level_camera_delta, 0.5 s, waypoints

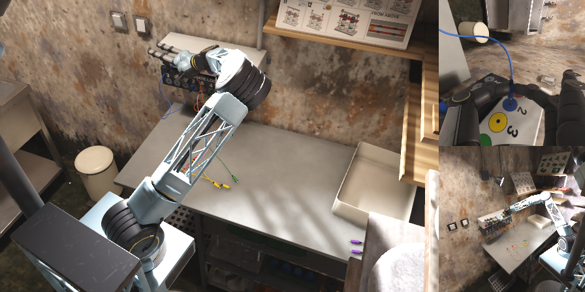R -238 885 1335, -72 49 49, -46 -87 19, 4, tips 0 -16 157, 30 108 170, 0 12 160, -30 106 172. Base. Camera 1239, -1 72 70, 100 2 0

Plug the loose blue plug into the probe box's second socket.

R505504524500500500496t500517490i500500500m500471480r500502499
